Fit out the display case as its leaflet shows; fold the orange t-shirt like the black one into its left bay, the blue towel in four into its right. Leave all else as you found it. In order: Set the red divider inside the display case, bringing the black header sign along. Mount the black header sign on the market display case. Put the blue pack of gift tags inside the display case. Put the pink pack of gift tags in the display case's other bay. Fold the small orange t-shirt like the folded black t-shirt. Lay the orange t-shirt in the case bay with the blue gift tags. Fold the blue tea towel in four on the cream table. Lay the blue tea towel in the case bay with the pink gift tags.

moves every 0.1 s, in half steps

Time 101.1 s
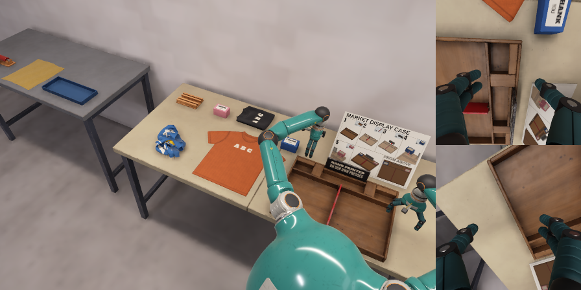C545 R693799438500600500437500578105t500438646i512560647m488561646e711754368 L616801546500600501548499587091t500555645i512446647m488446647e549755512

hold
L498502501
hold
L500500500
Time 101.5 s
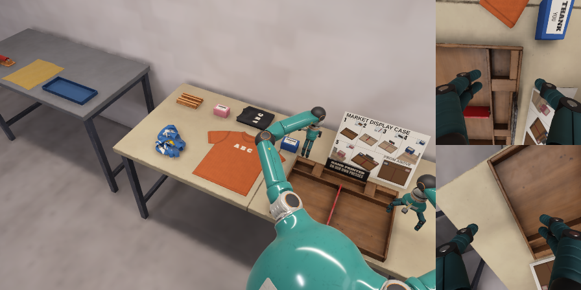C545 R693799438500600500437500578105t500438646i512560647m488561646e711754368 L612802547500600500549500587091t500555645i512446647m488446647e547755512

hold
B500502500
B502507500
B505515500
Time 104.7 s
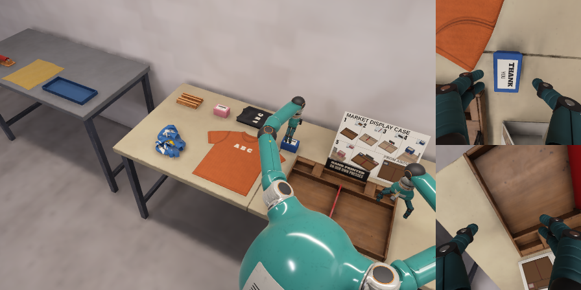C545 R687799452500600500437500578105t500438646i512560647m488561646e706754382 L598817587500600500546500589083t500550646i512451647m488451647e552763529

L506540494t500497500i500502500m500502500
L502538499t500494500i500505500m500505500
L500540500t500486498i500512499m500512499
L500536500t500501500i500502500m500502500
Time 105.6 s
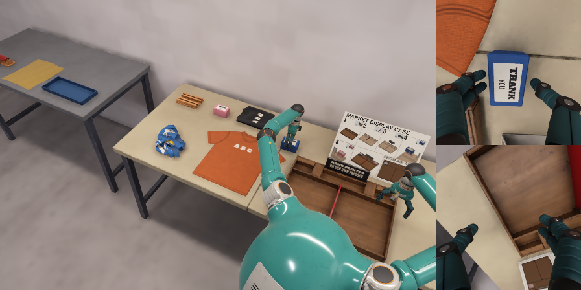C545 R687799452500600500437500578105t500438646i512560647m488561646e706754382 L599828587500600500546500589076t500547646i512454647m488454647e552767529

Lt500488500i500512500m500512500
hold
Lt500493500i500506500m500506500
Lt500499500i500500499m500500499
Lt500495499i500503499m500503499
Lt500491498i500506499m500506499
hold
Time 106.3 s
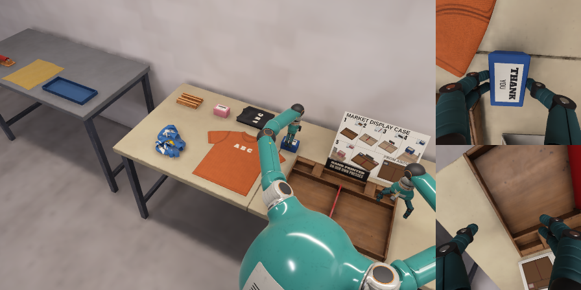C545 R687799452500600500437500578105t500438646i512560647m488561646e706754382 L599828587500600500546500589056t500536645i512463646m488463646e552767529

Lt500489498i500510499m500510499
Li500510499m500510499
Li500510499m500510499
Lt500489498
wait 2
L501468497
L501440495
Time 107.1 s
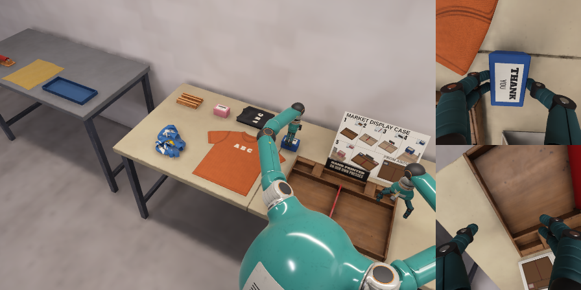C545 R687799452500600500437500578105t500438646i512560647m488561646e706754382 L599824587500600500546500589055t500536645i512464646m488464646e552766529

L504436486
L505450476
L508460458
L513468442
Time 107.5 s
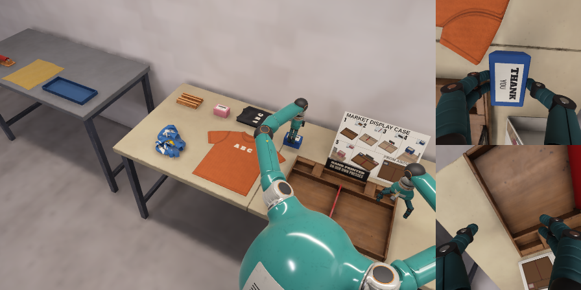C545 R687799452500600500437500578105t500438646i512560647m488561646e706754382 L600815581500600500546500589055t500536645i512464646m488464646e548761528

L515478434
L516488431499502498500
L515494434
L515498438
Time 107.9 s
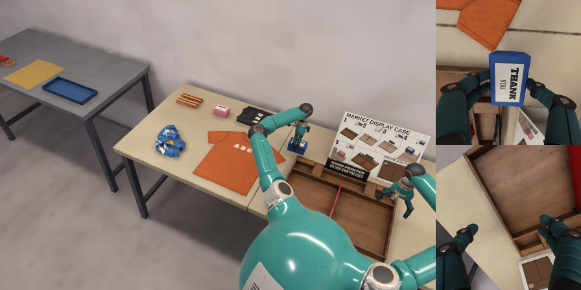C545 R687799452500600500437500578105t500438646i512560647m488561646e706754382 L604812567500600501547499588055t500536645i512464646m488464646e541758527

L515500438e485486495
L516502435497502499500
L516502435
L514506436
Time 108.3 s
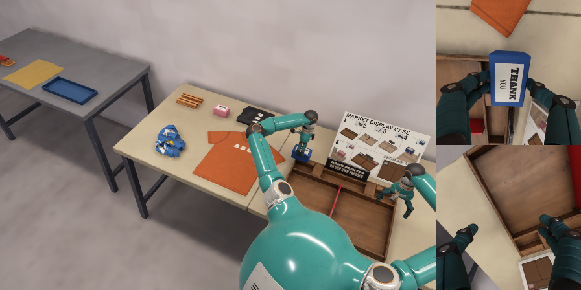C545 R687799452500600500437500578105t500438646i512560647m488561646e706754382 L608812551501600500548500588055t500536645i512464646m488464646e538756526

L516506435500502500500
L515506438
L510504462
hold
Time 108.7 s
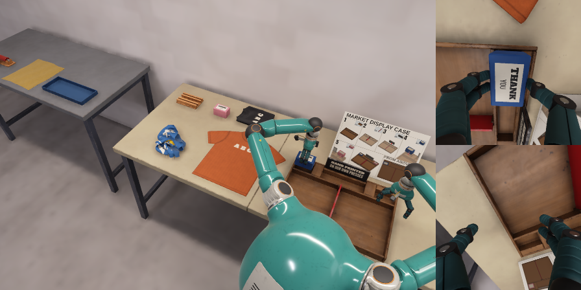C545 R687799452500600500437500578105t500438646i512560647m488561646e706754382 L610814541500600501548499588055t500536645i512464646m488464646e537756526

L500500500
hold
hold
L499504498
L499510498
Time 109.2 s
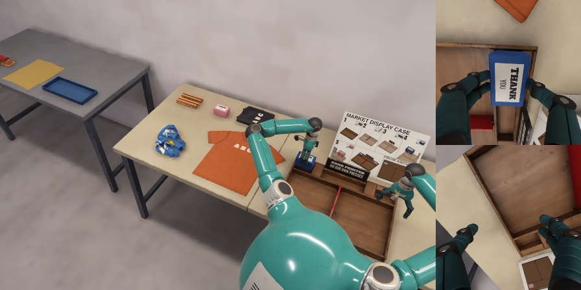C545 R687799452500600500437500578105t500438646i512560647m488561646e706754382 L610814541501600500548499588055t500536645i512464646m488464646e537756526

L501514497
L501514497
L500512496
L499510498500498500500
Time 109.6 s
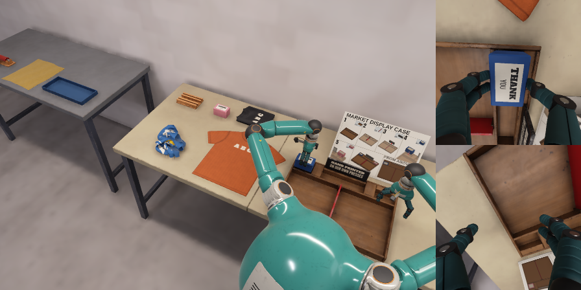C545 R687799452500600500437500578105t500438646i512560647m488561646e706754382 L610817541500600500548500587055t500536645i512464646m488464646e537757526

L499506498
L500502500
hold
hold
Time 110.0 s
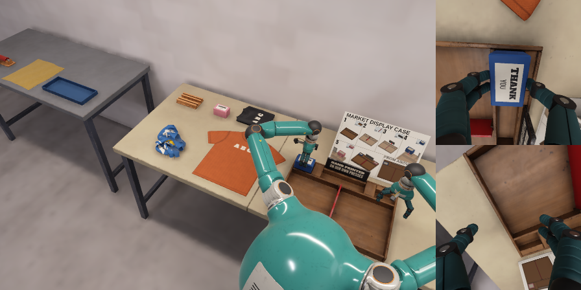C545 R687799452500600500437500578105t500438646i512560647m488561646e706754382 L610818541500600500548500588055t500536645i512464646m488464646e537757526

L500502500
L500504500
L500506500
L499506498
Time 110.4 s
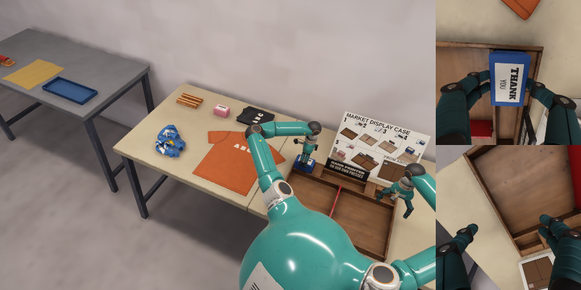C545 R687799452500600500437500578105t500438646i512560647m488561646e706754382 L610819541500600500548500588055t500536645i512464646m488464646e537757526

hold
L500500500
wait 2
L500506500
L500514500
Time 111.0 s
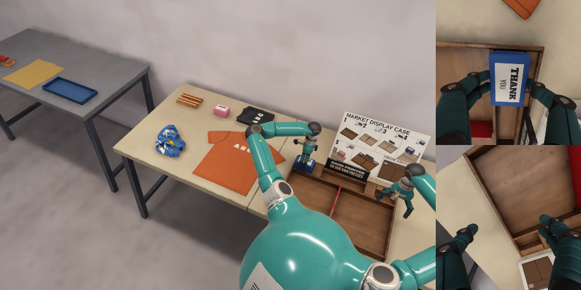C545 R687799452500600500437500578105t500438646i512560647m488561646e706754382 L610820541500600500548500588055t500536645i512464646m488464646e537758526

L500518500
L500518500
L499518498
L499516498
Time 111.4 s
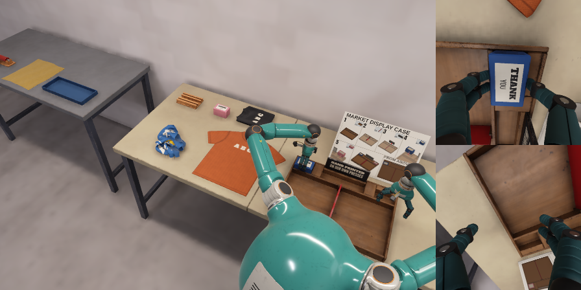C545 R687799452500600500437500578105t500438646i512560647m488561646e706754382 L610824540500600500548500588055t500536645i512464646m488464646e537759526

L500514500
L500512500
hold
hold
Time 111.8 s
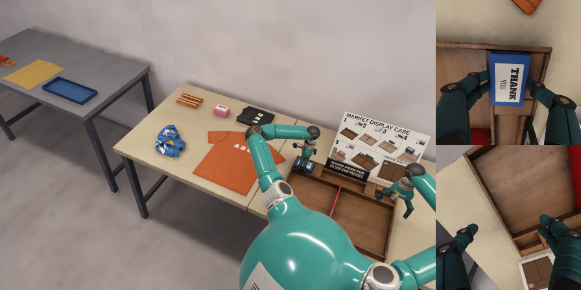C545 R687799452500600500437500578105t500438646i512560647m488561646e706754382 L610826540500600500548500588055t500536645i512464646m488464646e537760526

L500500500t500491499i500507499m500507499
L500498500t500497500i500502500m500502500
Lt500501500i500499500m500499500
Lt500502500i500498500m500498500
Lt500503500i500497500m500497500
Lt500504500i500496500m500496500
Lt500509500i500492500m500492500
Lt500507500
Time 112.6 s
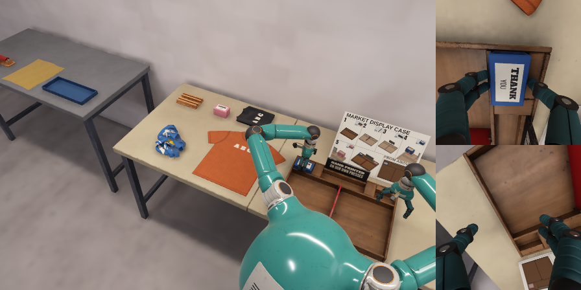C545 R687799452500600500437500578105t500438646i512560647m488561646e706754382 L610826540500600500548500588066t500542646i512459647m488459647e537760526

Li500495500m500495500
L500496500t500502500i500497500m500497500
L500474500t500505500i500495500m500495500
L500448500
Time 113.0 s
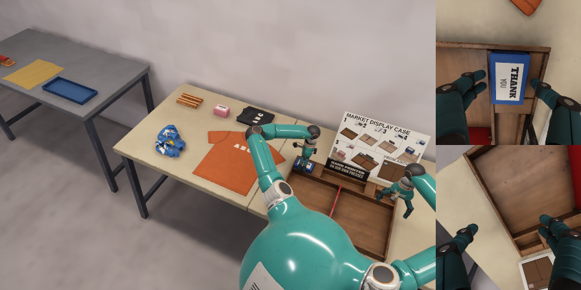C545 R687799452500600500437500578105t500438646i512560647m488561646e706754382 L610824540500600500548500588077t500548646i512453647m488453647e537759526

L499434503
L498434508i500498500m500498500
L495436515
L495440519
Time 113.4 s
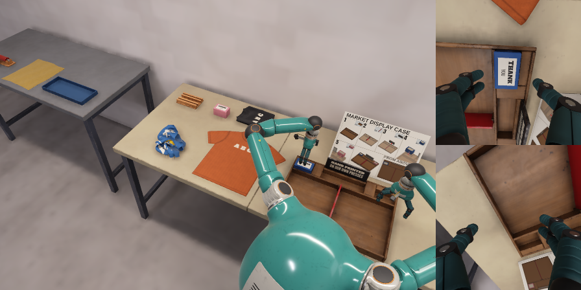C545 R687799452500600500437500578105t500438646i512560647m488561646e706754382 L610812542501600500548499588084t500551646i512450647m488450647e537756525

L495462515
L499486505
hold
hold
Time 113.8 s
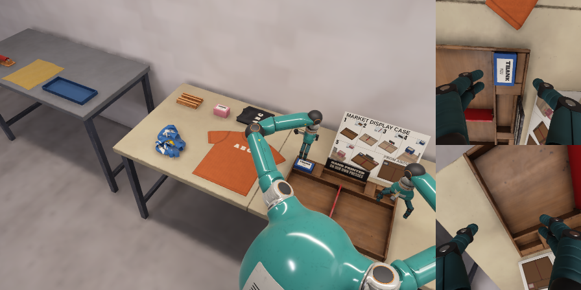C545 R687799452500600500437500578105t500438646i512560647m488561646e706754382 L609805544500600500548500588084t500551646i512450647m488450647e537755525

hold
B499501500
B498503499
B497506498
B496509498
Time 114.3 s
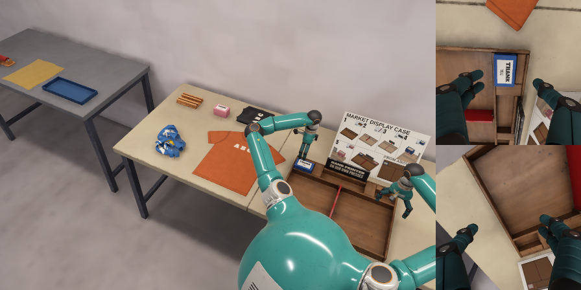C545 R686799452500600500438500578105t500438646i512560647m488561646e704754383 L608805544500600500548500588084t500551646i512450647m488450647e536755526

B495512498
B494514497
B493516496
B492519495
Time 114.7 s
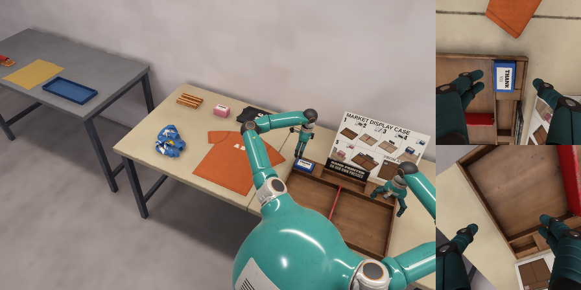C545 R681799454500600500438500579105t500438646i512560647m488561646e698754384 L604805547500600500549500587084t500551646i512450647m488450647e532755529

B491522494
B490524494
B489525494
B488527494
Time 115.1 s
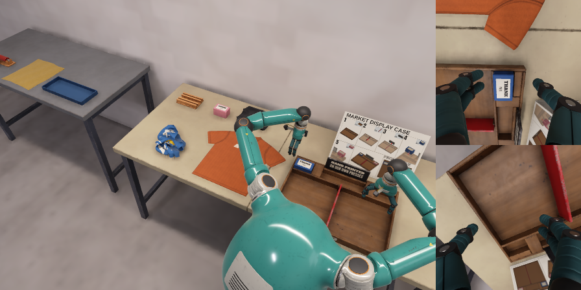C545 R671799458500600500440500580105t500438646i512560647m488561646e689754387 L596805552500600500550500586084t500551646i512450647m488450647e524755535

B487530493
B486532492
B485533492
B485534492
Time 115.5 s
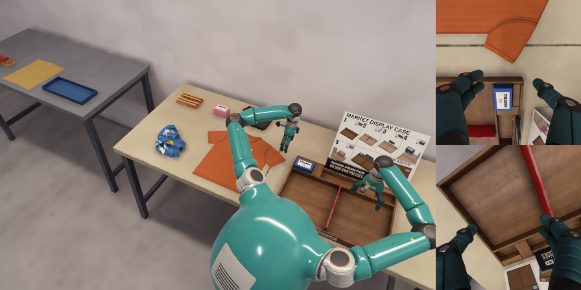C545 R660799463500600500441500581105t500438646i512560647m488561646e675754392 L587805558500600500552500585084t500551646i512450647m488450647e515755543

B484535491
B484537491
B484538491
B483539491
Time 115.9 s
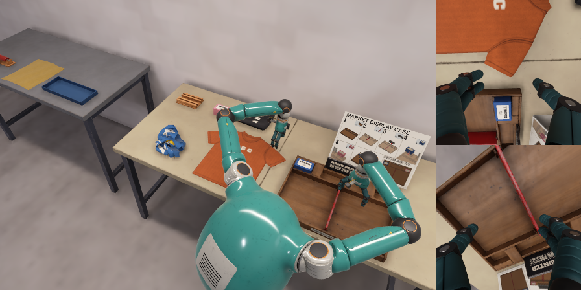C545 R645799469500600500444500583105t500438646i512560647m488561646e660754397 L575805567500600500555500584084t500551646i512450647m488450647e503755553

B483539490
B483539490
B483540490
B482540491
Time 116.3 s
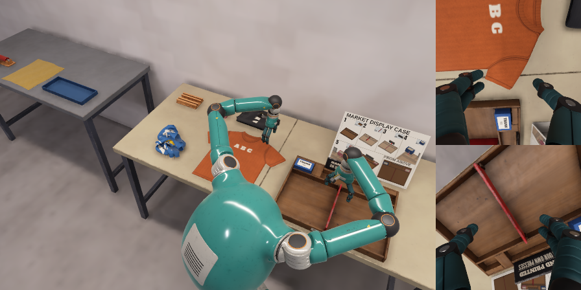C545 R631799476500600500446500584105t500438646i512560647m488561646e644754403 L564805575500600500557500582084t500551646i512450647m488450647e492755564

B482540491
B483540490
B483540490
B483539491
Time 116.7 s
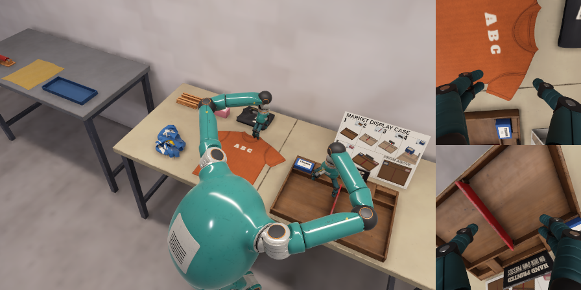C545 R617799483500600500449500586105t500438646i512560647m488561646e627754410 L552805585500600500560500580084t500551646i512450647m488450647e480755575

B483538491
B484537491
B484536491
B485535492
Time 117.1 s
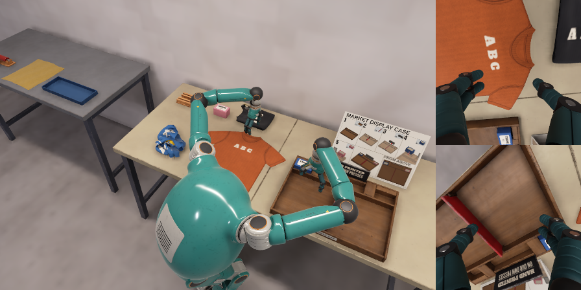C545 R603799490500600500451500587105t500438646i512560647m488561646e612754417 L542805593500600500562500579084t500551646i512450647m488450647e469755586

B486533492
B486531492
B487530492
B488528493
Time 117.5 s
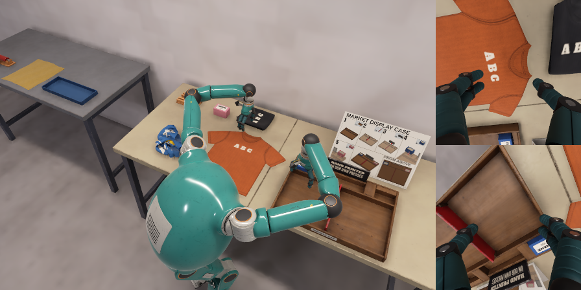C545 R593799496500600500453500588105t500438646i512560647m488561646e599754423 L534805601500600500564500577084t500551646i512450647m488450647e461755595

B489526494
B489524495
B490521495
B491519495
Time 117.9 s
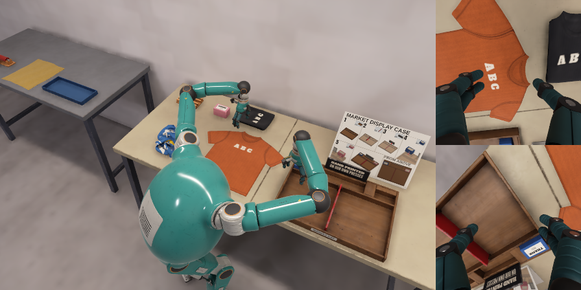C545 R584799501500600500455500589105t500438646i512560647m488561646e589754428 L527805607501600500565500576084t500551646i512450647m488450647e454755603

B493517496
B494515496
B495512497
B496509498
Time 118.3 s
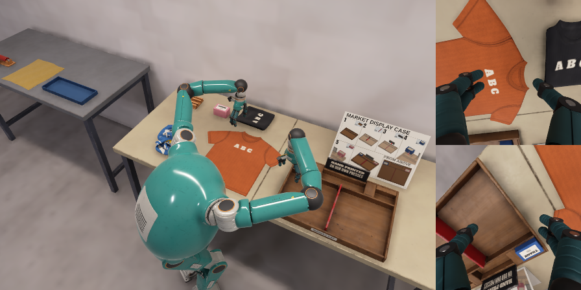C545 R580799504500600500456500590105t500438646i512560647m488561646e583754431 L524805610501600500566500575084t500551646i512450647m488450647e450755607

B497506499
B498504499
hold
hold
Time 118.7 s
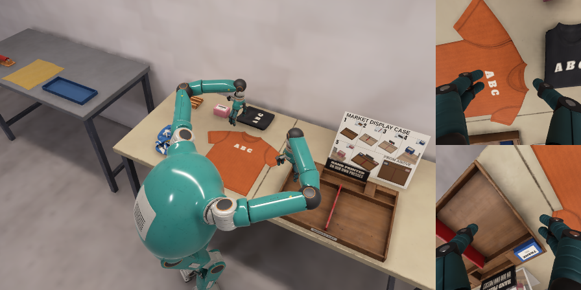C545 R579799505500600500456500590105t500438646i512560647m488561646e582754432 L523805611501600500566500575084t500551646i512450647m488450647e449755609

hold
L484500533500496500500
L466502569500494500500
L460502583500492500500
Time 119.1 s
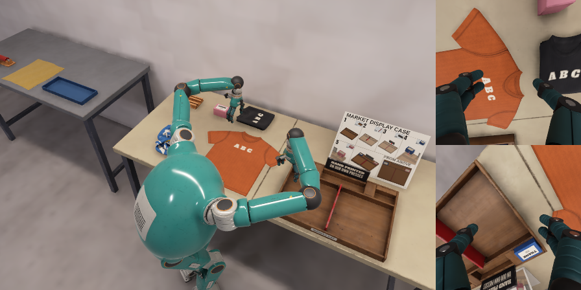C545 R579799505500600500456500590105t500438646i512560647m488561646e582754432 L519805618500600500564500577084t500551646i512450647m488450647e446754608

L463502581500492500500
L464504579500492500500
L466506578501492501500
L466506578501492501500
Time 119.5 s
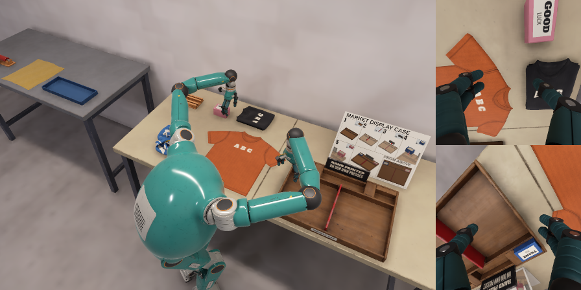C545 R579799505500600500456500590105t500438646i512560647m488561646e582754432 L510806637500600500559500581084t500551646i512450647m488450647e442754608

L468508578501492501500
L470508577500492500500
L472510572500492500500
L472514572503492500500
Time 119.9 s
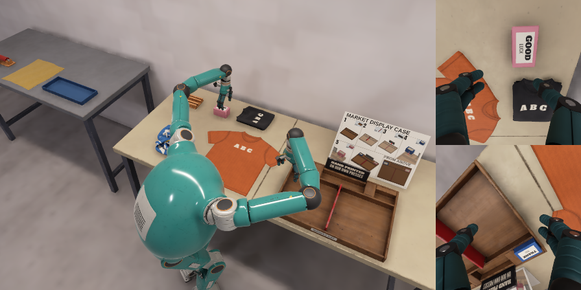C545 R579799505500600500456500590105t500438646i512560647m488561646e582754432 L504807652500600499554501584084t500551646i512450647m488450647e444756609

L474524573503492500500
L474534573501492501500
L479540566501492501500
L486528540
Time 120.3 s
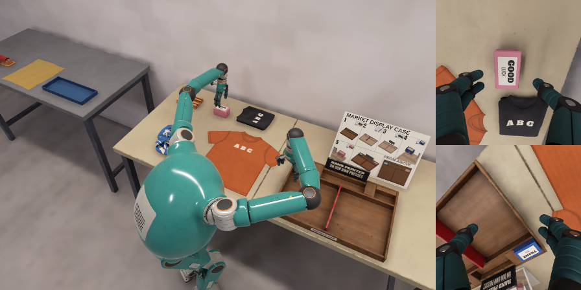C545 R579799505500600500456500590105t500438646i512560647m488561646e582754432 L498814667500600499549501587084t500551646i512450647m488450647e451761610

hold
L500500500
hold
hold
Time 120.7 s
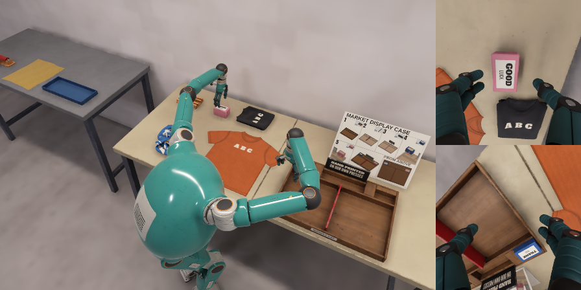C545 R579799505500600500456500590105t500438646i512560647m488561646e582754432 L498816668500600500549500587084t500551646i512450647m488450647e452762610

hold
L502516493499498499500t500497500i500501500m500501500
L505530487t500493500i500504500m500504500
L502538490500498500500t500498500i500501500m500501500
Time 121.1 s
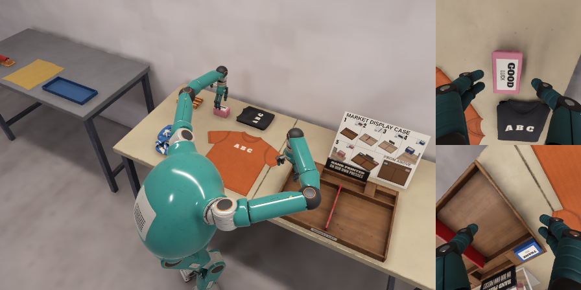C545 R579799505500600500456500590105t500438646i512560647m488561646e582754432 L499820667500600500548500588078t500547646i512452647m488452647e451763610

L502538496t500495500i500504500m500503500e493502501
L500540497500498500500t500501500i500502500
L501534499t500499500i500503500m500503500
L500524500t500501500i500501500m500501500
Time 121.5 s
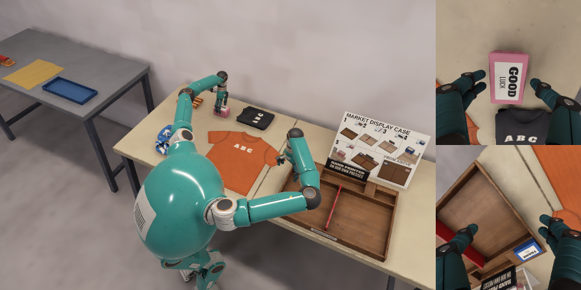C545 R579799505500600500456500590105t500438646i512560647m488561646e582754432 L499828667500600500547500588075t500547646i512454647m488454647e450764610

Lt500501500
Li500499500
hold
Lt500497500i500504500m500504500
Lt500489500i500512500m500512500
Lt500489500i500512500m500512500
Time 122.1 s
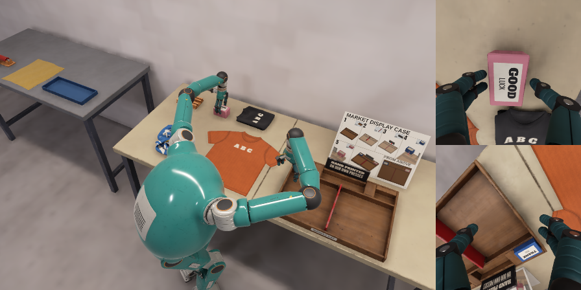C545 R579799505500600500456500590105t500438646i512560647m488561646e582754432 L499828667500600500547500588073t500546646i512456647m488456647e450765610

Lt500489500i500511500m500511500
Lt500500499i500500499m500500499
Lt500497499i500501499m500501499
Lt500492498i500505499m500505499
hold
Lt500489498i500510499m500510499
hold
Lt500489499
hold
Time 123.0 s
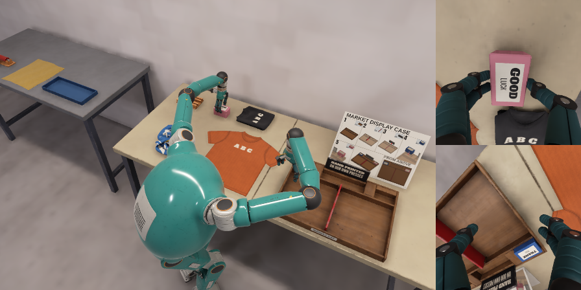C545 R579799505500600500456500590105t500438646i512560647m488561646e582754432 L499828667500600500547500588055t500537645i512465646m488465646e450765610

hold
L502462496
L503424489
L504412475
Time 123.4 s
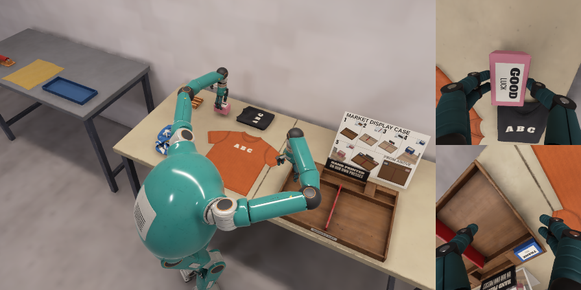C545 R579799505500600500456500590105t500438646i512560647m488561646e582754432 L499818665500600500547500588055t500537645i512465646m488465646e449762610

L505422458
L507430439
L509440427
L512456424
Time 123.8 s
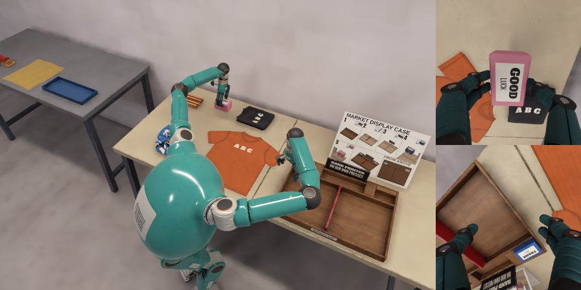C545 R579799505500600500456500590105t500438646i512560647m488561646e582754432 L500805653500600500547500588055t500537645i512465646m488465646e442755608

L516472426
L520482427
L523484430
L524484429499502499500
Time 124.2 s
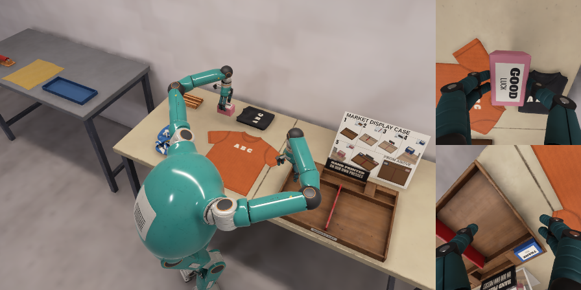C545 R579799505500600500456500590105t500438646i512560647m488561646e582754432 L505800636500600501547500588055t500537645i512465646m488465646e438752607

L527486426
L530486426
L533488426
L537488425
